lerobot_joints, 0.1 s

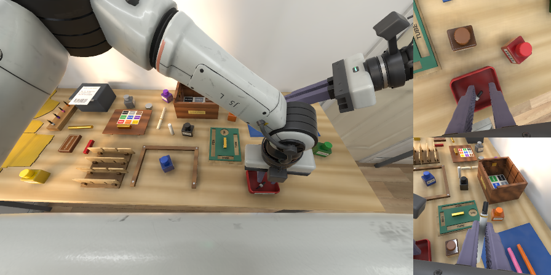R joints 79 81 -69 119 -65 59 -31, 440 -208 182, 30 64 -71, 91 -42 0, 12. L joints 112 -16 -110 98 -75 50 98, 273 -181 37, 1 -21 -98, -19 -96 21, 26. Torso joints 296. Base. Head 0 56. Camera 141 0 453, 56 0 -83, 0 -100 0
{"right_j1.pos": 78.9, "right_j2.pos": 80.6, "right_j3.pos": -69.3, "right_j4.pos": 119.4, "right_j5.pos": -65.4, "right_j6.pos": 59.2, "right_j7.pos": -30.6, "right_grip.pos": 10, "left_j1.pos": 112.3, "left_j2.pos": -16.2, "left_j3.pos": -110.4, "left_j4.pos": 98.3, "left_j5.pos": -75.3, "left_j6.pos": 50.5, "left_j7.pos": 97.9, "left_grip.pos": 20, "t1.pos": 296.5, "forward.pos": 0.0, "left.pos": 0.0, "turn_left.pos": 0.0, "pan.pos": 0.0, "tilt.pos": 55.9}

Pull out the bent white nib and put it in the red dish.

{"right_j1.pos": 78.9, "right_j2.pos": 80.6, "right_j3.pos": -69.3, "right_j4.pos": 119.5, "right_j5.pos": -65.4, "right_j6.pos": 59.2, "right_j7.pos": -30.6, "right_grip.pos": 0, "left_j1.pos": 113.0, "left_j2.pos": -15.7, "left_j3.pos": -109.4, "left_j4.pos": 98.5, "left_j5.pos": -74.5, "left_j6.pos": 51.4, "left_j7.pos": 97.5, "left_grip.pos": 20, "t1.pos": 296.6, "forward.pos": 0.0, "left.pos": 0.0, "turn_left.pos": 0.0, "pan.pos": -0.1, "tilt.pos": 55.9}
